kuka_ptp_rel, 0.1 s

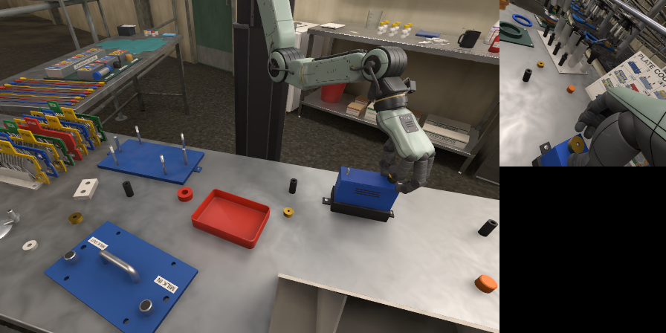R joints -43 22 89 -6 -75 10, 551 442 130, 0 0 -100, 84 55 0, 35, tips 19 29 149, 31 82 149, 8 83 149, -13 48 80. Torso joints 715. Camera 1079 192 518, -77 -16 -62, -21 98 2

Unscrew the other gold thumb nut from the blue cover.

PTP_REL {A1 0.26, A2 1.29, A3 -2.00, A4 0.11, A5 0.72, A6 -0.20}
